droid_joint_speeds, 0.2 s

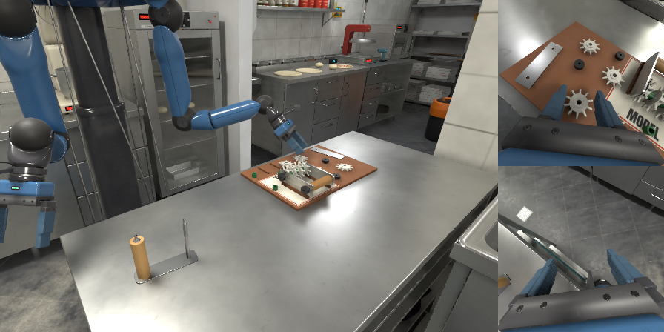R joints 13 -14 133 -18 -92 -149, 397 -361 97, 35 -40 -85, -75 -66 0, 94. L joints 48 -1 108 19 -65 154, 455 535 64, 66 29 -70, 40 -92 0, 52. Torso joints 723. Base. Camera 1068 -339 509, -65 62 -45, 69 72 1

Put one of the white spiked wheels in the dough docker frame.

[-0.01, 0.00, 0.00, -0.01, 0.00, 0.01, 0.00, 0.00, -0.02, -0.14, 0.03, 0.14, -0.06, 0.45, 0.000, 0.000, 0.000, 0.00]
